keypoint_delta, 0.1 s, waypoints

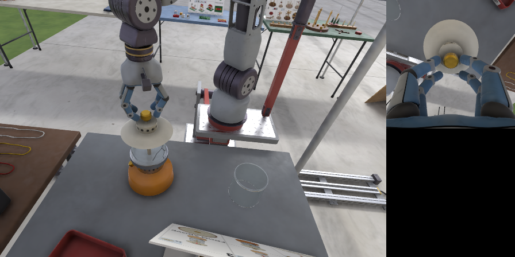R -102 346 458, 0 100 1, -94 0 -34, 35, tips 18 -26 147, 18 26 146, -18 25 146, -18 -25 146. Base. Camera 623, 5 66 75, 100 -8 0

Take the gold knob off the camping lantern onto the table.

R505500501507499483492499516t500500500i500501500m500500500r500500500 B500501500
